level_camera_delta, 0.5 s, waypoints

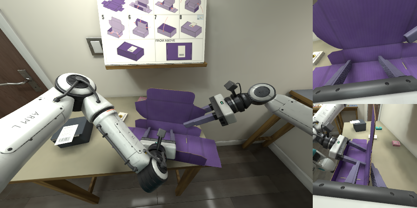R 135 354 304, -79 61 9, 18 10 98, 36. L 19 440 309, 11 51 85, 99 0 -13, 100. Base. Camera 458, 0 64 76, 100 0 0

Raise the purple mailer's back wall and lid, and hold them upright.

R498560493478500504499 L498511501496498501500 B500500500
